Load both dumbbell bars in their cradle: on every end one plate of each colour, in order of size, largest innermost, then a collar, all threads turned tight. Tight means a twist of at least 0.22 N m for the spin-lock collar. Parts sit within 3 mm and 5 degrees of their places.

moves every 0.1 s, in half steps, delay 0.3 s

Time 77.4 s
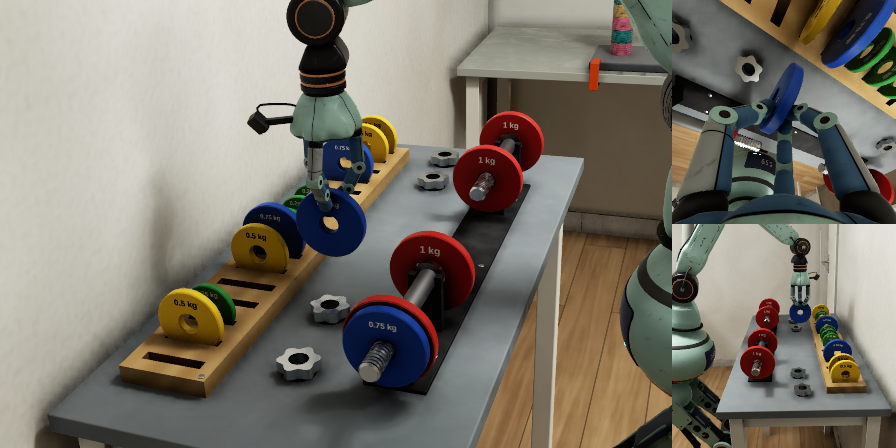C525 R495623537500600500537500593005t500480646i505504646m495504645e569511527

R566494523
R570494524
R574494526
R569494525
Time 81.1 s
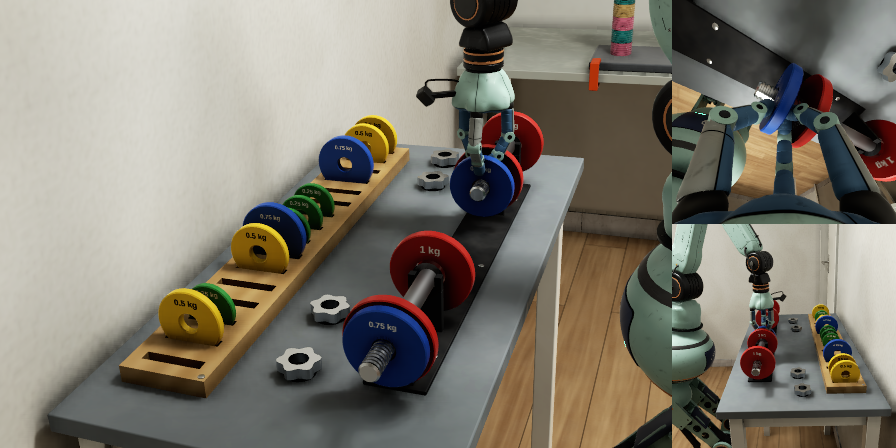C525 R551632580500600499538501592005t500480646i505504646m495504645e588505535

Rt500496499i503502499m496502499
Rt500495499i511506500m488507500
Ri514507500m486508500
Rt500499500i514508500m486509501
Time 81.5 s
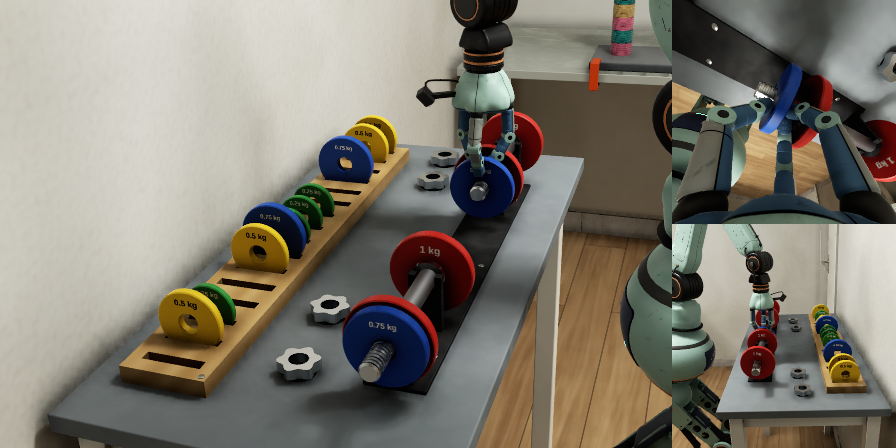C525 R550632580500600499538501592011t500476647i507505646m493505646e588505535

R501500501t500504501i511507501m490507502
R501480501t500506500i507506501m493506502
R500456500t500497500i511509500m488510501
R492458477500498500500t500486500i517513499m482513499
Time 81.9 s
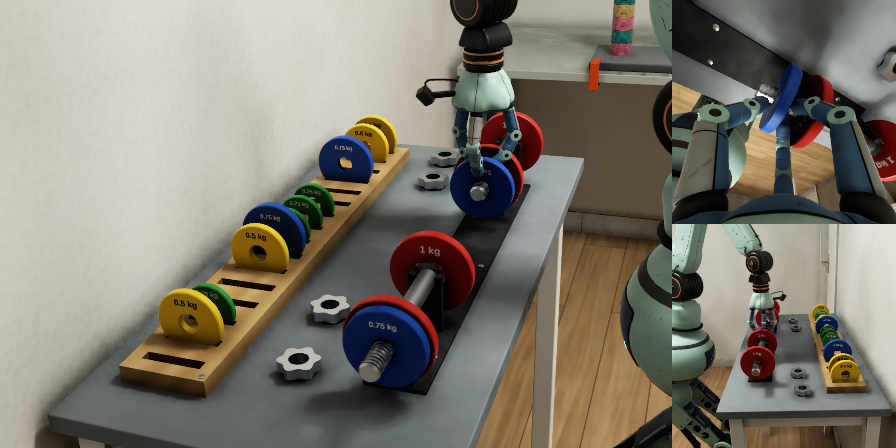C525 R550631579500600499538501592032t500473646i520510645m480510645e588505534

R481476449t500485500i510506500m490506500
R476502437t500491500i502501501m498500500
R474522441501498499500t500498500i497497501m503497501
R484548463
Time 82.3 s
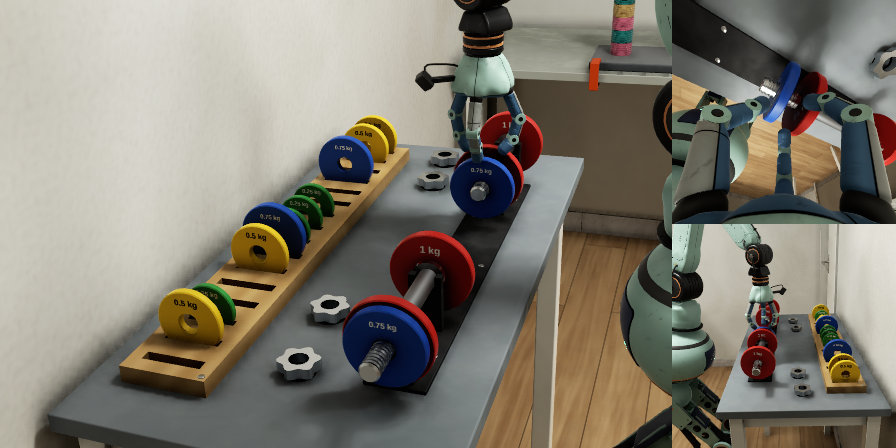C525 R549624576500600499538501593060t500467647i534521646m465521646e593502528

R493568487m502499500
R503570506
R507560516
R511536523
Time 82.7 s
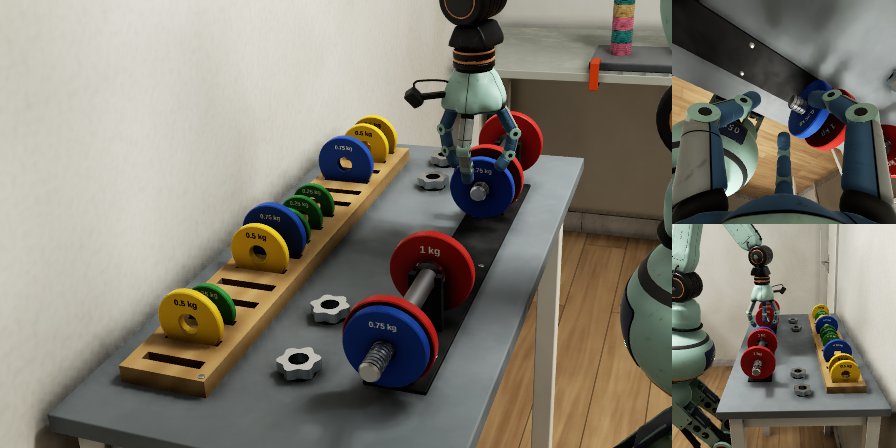C525 R545631566501600500537499593061t500462647i533519646m466519647e588504531

R514514529
R513502534
R515500536i499502500
R509500524m501502500
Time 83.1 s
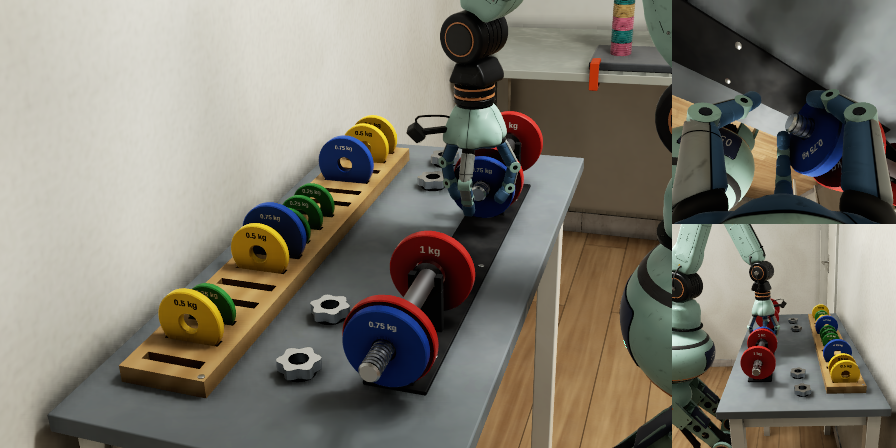C525 R546642569500600500537500593059t500462647i533517646m466518646e582507537

Ri499504500
Rm500506501
Ri499506501m500507501
R501498507499500501500i499507501
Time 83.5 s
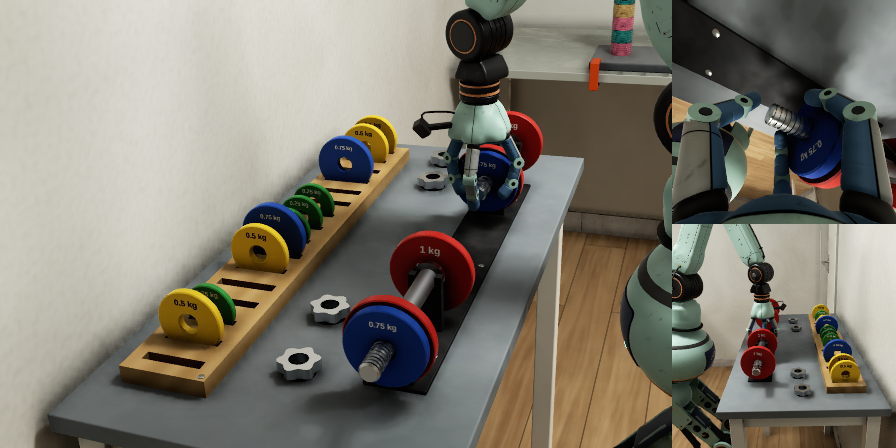C525 R549642574501600500537500593057t500462647i533515646m467514646e582507538

R496482496i499508501m500508501
R490462481t500504500i494505500m506505500
R485450478499492501500t500511500i494499500m506500500
R481448483499480501500t500507500i496495500m505496500
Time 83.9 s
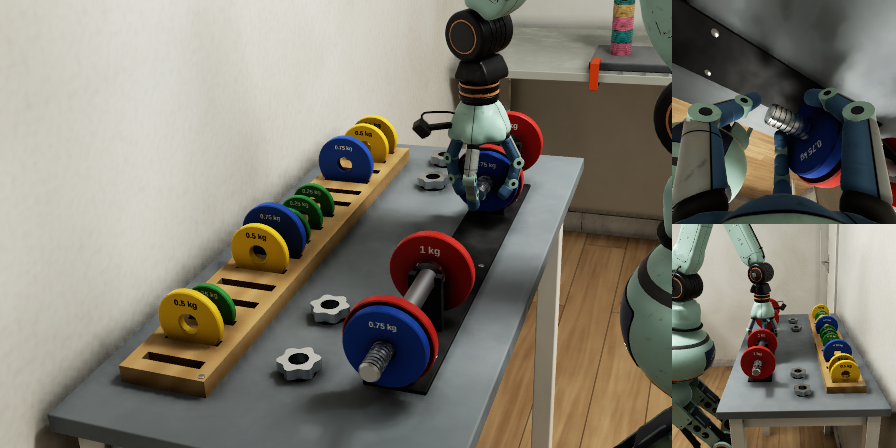C525 R548641574501600500537499593058t500462647i533516647m466515647e583507537

R466460488500462500500t500505500i496495500m504496500
R449476488500442500500t500503500i495496500m505496500
R438486487500430500500t500505499i494496498m506496498
R435488487499428501500t500501500i498498500m503498500
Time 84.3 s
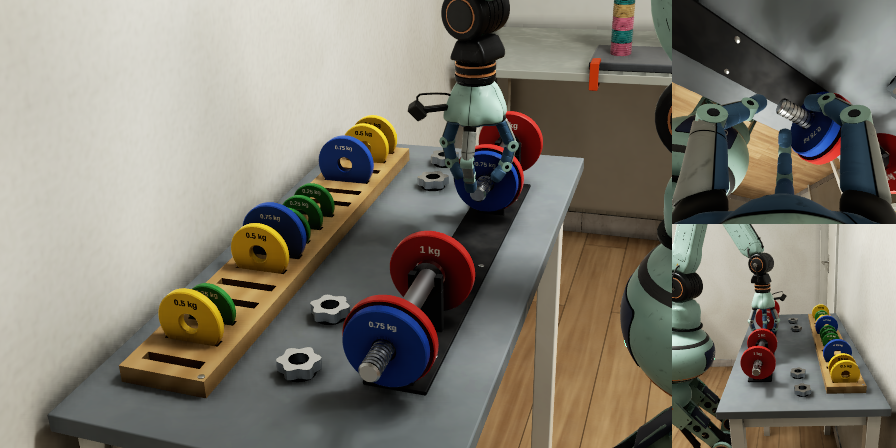C525 R545631571500600500527500596046t500471647i527517647m472517647e589504531

R434490489499426501500m501499500
R432492487499424501500
R434494486500424500500
R434494486500424500500
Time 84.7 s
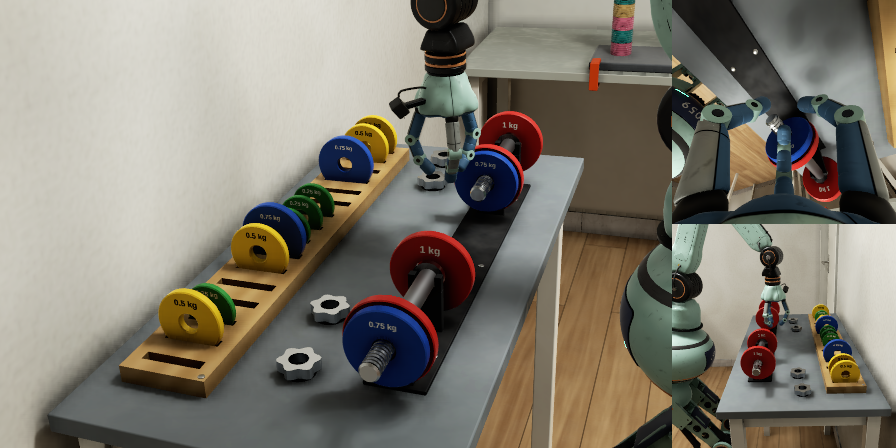C525 R532628568500600500476500597036t500474646i523513646m477513646e584506532

R435494487499426501500
R434494489499426501500
R432496487499424501500
R431496486499422501500
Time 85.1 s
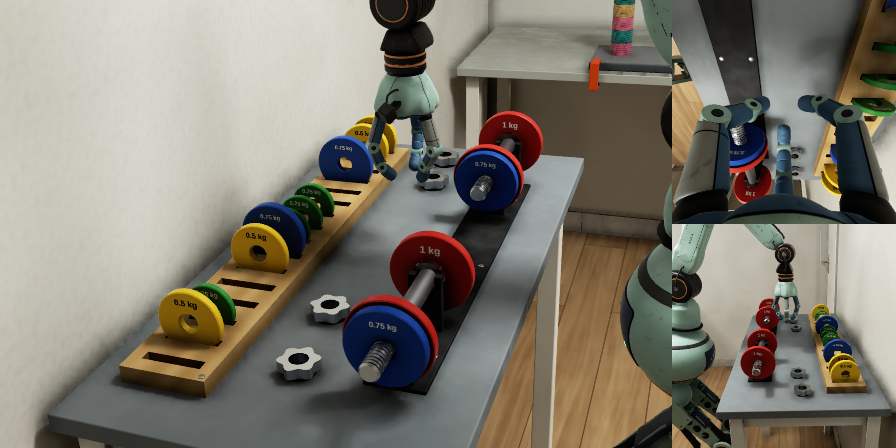C525 R517626565500600500427500568037t500473647i523513647m477513647e576509534

R431496486500420503500
R428498486500418503500
R428498486500420500500
R430498487500422500500
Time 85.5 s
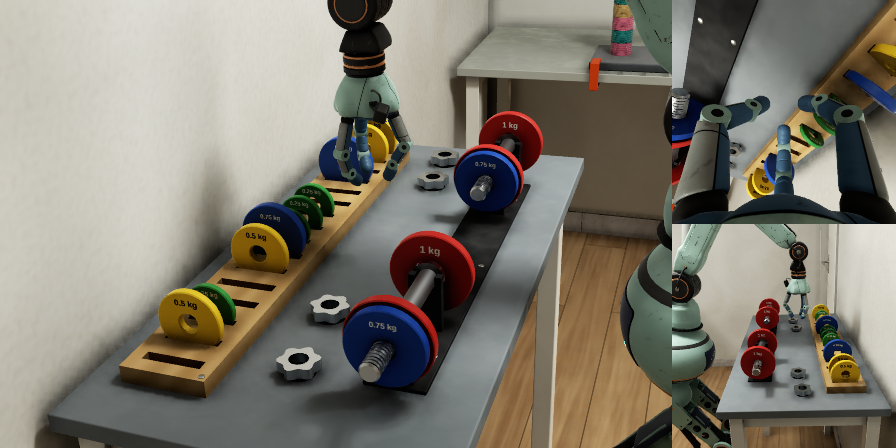C525 R502625562500600500401500517037t500473647i523513647m477513647e567514535

R431500486499424501500
R435500487499426501500
R438502487500428503500
R438504487500430503500
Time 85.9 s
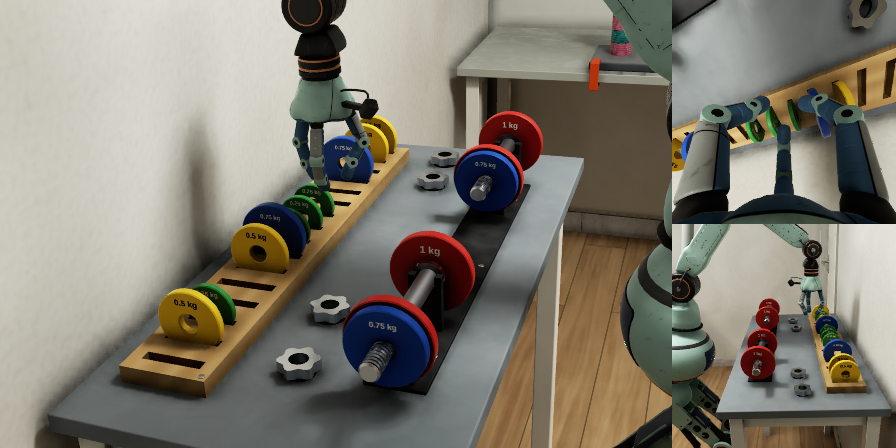C525 R487625559501600500409501458037t500473647i523513647m477513647e557520536

R442508489499434501500
R453512492500444500500
R472508494501464501500
hold
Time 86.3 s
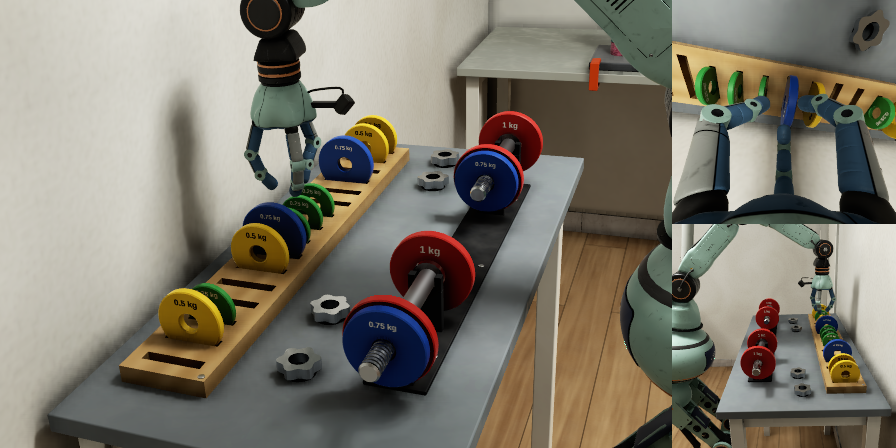C525 R473625556500600500444500417037t500473647i523513647m477513647e548528536

R500500500
hold
hold
hold
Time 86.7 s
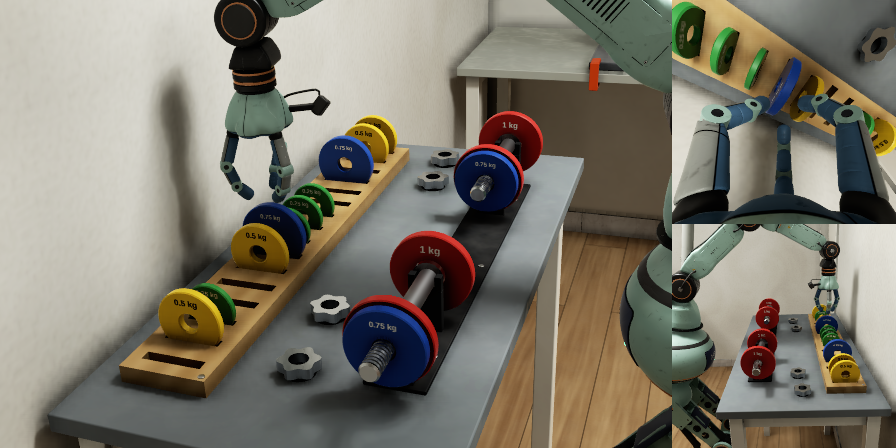C525 R468627554500600500463500407037t500473647i523513647m477513647e546531535

R500500500
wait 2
R499522499
R497542497t500505500i495497500m505497500
R497546497
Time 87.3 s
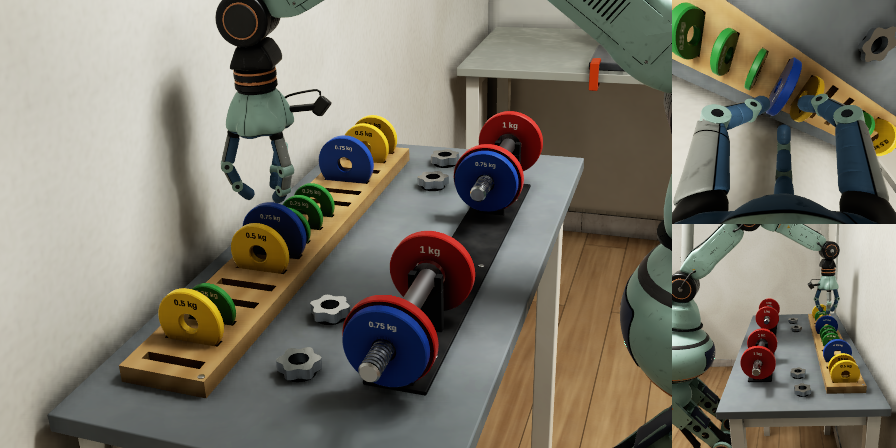C525 R468627555500600500462500407037t500473647i523513647m477513647e546531535

R499538499t500505500i494497500m505497500
R500524500t500505500i494497500m505497500
Rt500503500i494497500m505497500
R500500500t500500499i494497500m505497500
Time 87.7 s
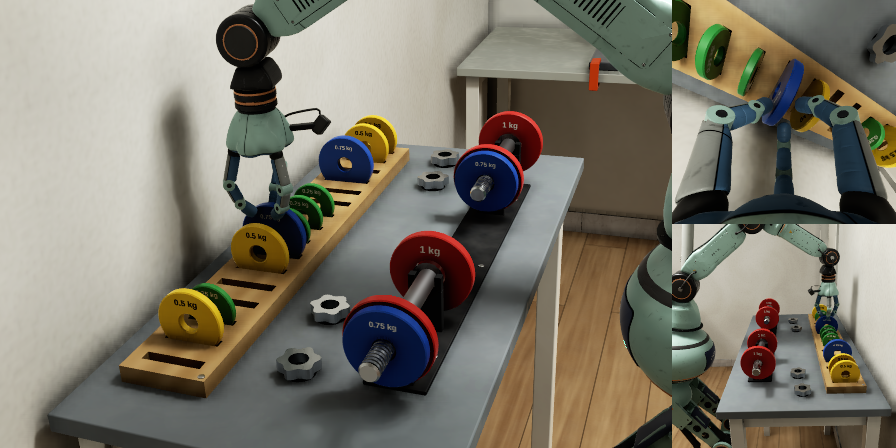C525 R467636554500600500463500407027t500478647i519511647m482511647e543534536

Rt500498500i494497500m505497500
Ri494496500m505497500
R500500500i494496499m505497500
Ri498499499m506497500
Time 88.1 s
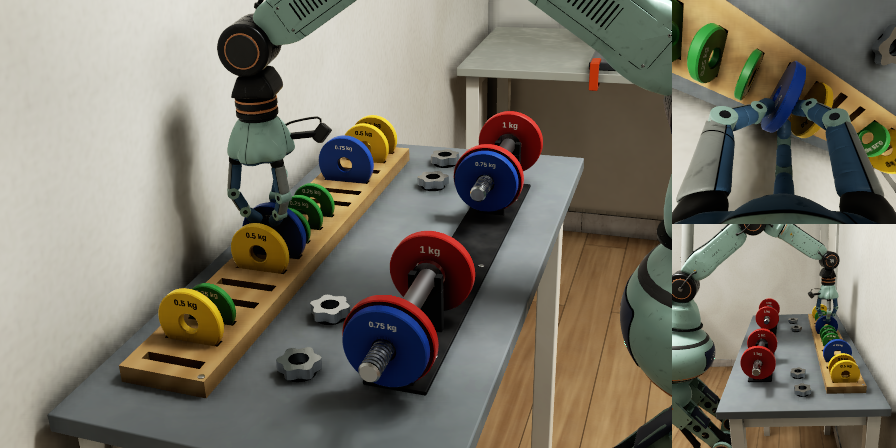C525 R467637554500600500463500407018t500478647i512507647m487507647e543534536

Rm506497499
Rt500502499i498498499m502498499
Rt500513495i485490491m514491490
Rt500523488i473483478m525484478
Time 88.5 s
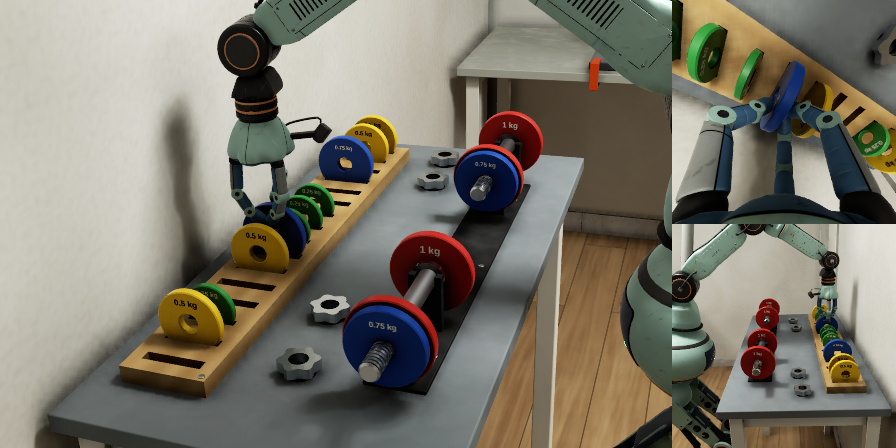C525 R467637554500600500463500407012t500477647i508506647m493505648e543534536

Rt500530482i467480468m532480468
hold
Ri469481470m531481470
Rt500528484
hold
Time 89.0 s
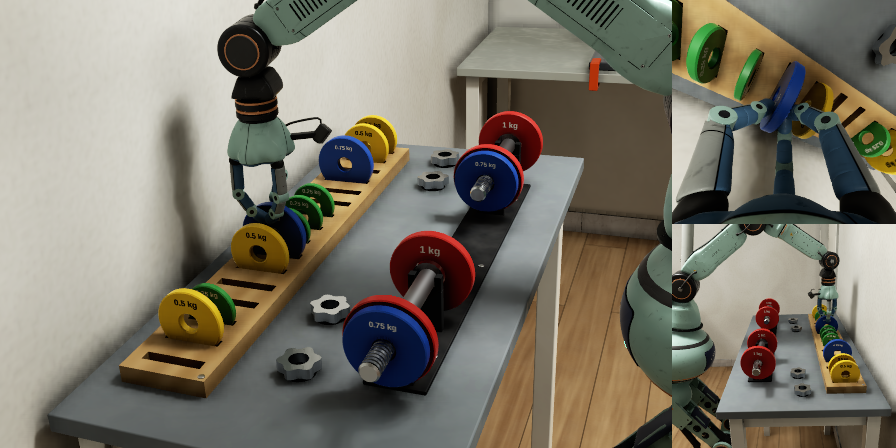C525 R467637554500600500463500407005t500480646i505504645m495504645e543534536

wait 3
R500496500
hold
hold
R501470499
R504446499
R518442496
R536454491
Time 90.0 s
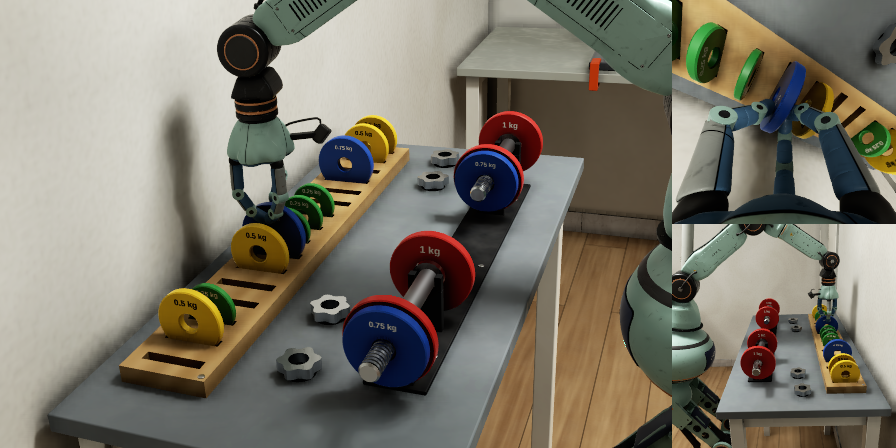C525 R467637554500600500463500407005t500480646i505504645m495504646e543534536

R547462488
R551472487
R555482486
R558488486
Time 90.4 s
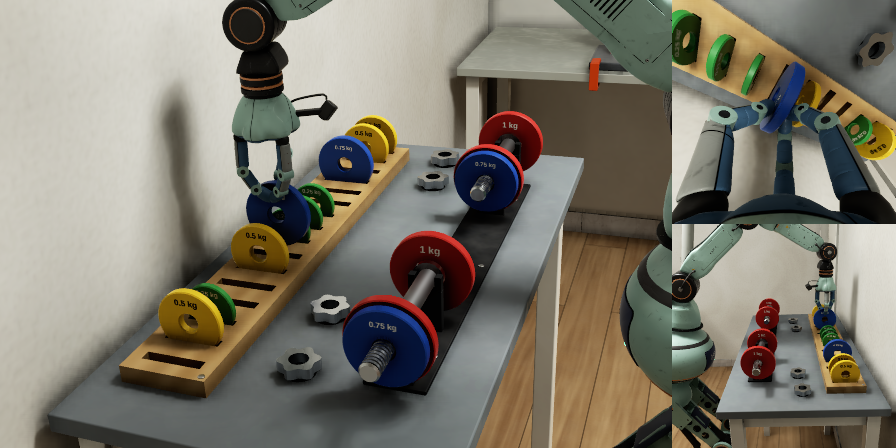C525 R472626553500600500462500407005t500480646i505504645m495504646e551525534

R560488484
R557488484
R558490483
R560492484
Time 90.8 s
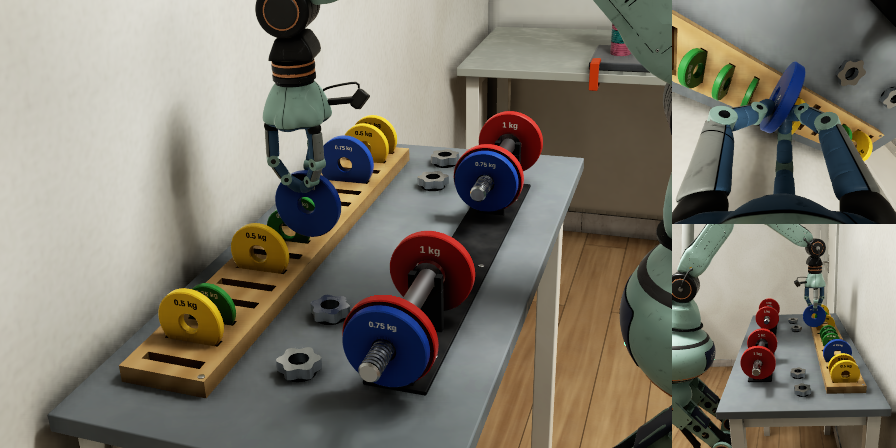C525 R484624550500600500462500407005t500480646i505504645m495504646e560517532

R560492484
R557494484
R558494483
R557494481
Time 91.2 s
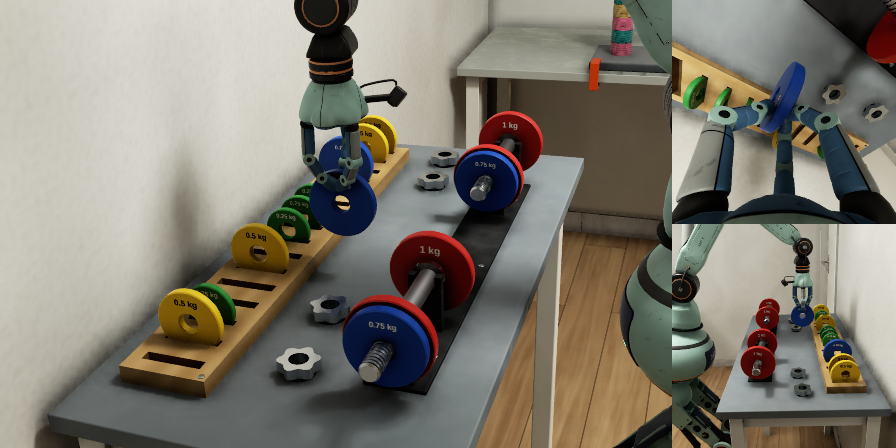C525 R497622546499600500463500407005t500480646i505504645m495504646e570511530

R556496483
R556498483
R554498481
R554498479
